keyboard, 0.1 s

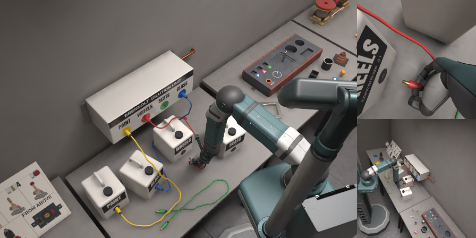R 69 1436 826, -72 69 -5, 64 68 35, 2, tips 16 34 106, 19 59 107, 7 45 63. Base. Camera 1469, 0 79 61, 100 0 0

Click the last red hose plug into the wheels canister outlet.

> a7 r2 w8 x2
